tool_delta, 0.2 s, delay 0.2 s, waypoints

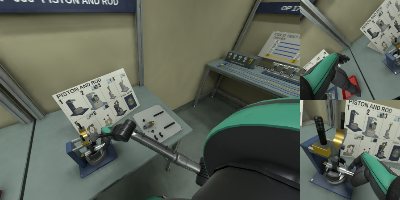R -216 517 269, -36 90 -23, -54 1 84, 6, tips 15 32 124, 16 60 126, 6 45 62, -10 42 56, -22 42 51. L -436 270 91, 0 100 0, 54 0 -84, 96, tips 15 12 123, 21 -106 124, 4 -106 125, -13 -107 122, -28 -104 102. Base. Camera 582, 1 65 76, 100 -2 0

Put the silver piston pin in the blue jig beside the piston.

R501500501501499501494t501506499i501493498m500500500r499500500l501499501 L500500500 B500500500
